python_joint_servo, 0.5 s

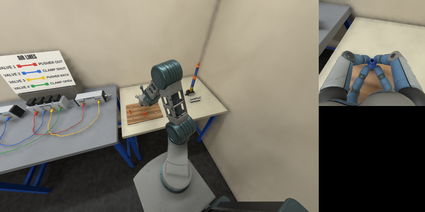R joints 38 -46 20 138 6 -28 143, 655 -79 98, 77 0 -64, -46 -70 -55, 21, tips 0 -20 156, 20 0 156, 0 20 156, -20 0 156. Torso joints 531. Base. Camera 8 123 742, 58 -34 -74, -50 -86 0
arm.servo_j([0.670, -0.794, 0.352, 2.402, 0.111, -0.485, 2.495])
arm.gripper.move(0.021)
arm.move_thumb(0.000, -0.020, 0.156)
arm.move_index(0.020, 0.000, 0.156)
arm.move_middle(0.000, 0.020, 0.156)
arm.move_ring(-0.020, 0.000, 0.156)
torso.move(0.531)
base.move(0.000, 0.000, 0.000)

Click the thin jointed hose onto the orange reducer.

arm.servo_j([0.729, -0.852, 0.121, 2.363, 0.146, -0.203, 2.508])
arm.gripper.move(0.006)
arm.move_thumb(0.000, 0.005, 0.141)
arm.move_index(-0.016, 0.000, 0.131)
arm.move_middle(0.000, -0.015, 0.131)
arm.move_ring(0.016, 0.000, 0.131)
